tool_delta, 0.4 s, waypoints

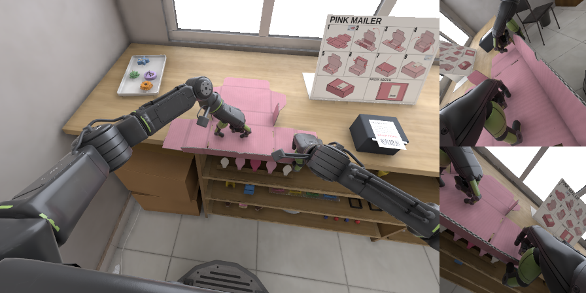R 238 551 376, 3 99 16, 14 -16 98, 25, tips 16 19 106, 16 74 107, 6 44 74, -10 40 66, -22 39 60. L 44 565 470, 0 100 2, -100 0 4, 35, tips 13 -12 110, 15 -81 111, 6 -44 74, -10 -40 66, -21 -39 59. Base. Head 8 53. Camera 1369, 0 80 60, 100 0 0

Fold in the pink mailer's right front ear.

R510539509507500500500t501501500m500500500l500499500 L503503519496501500508t502500501i499486504m500500499r500500500l500500500 B500500500 E501499
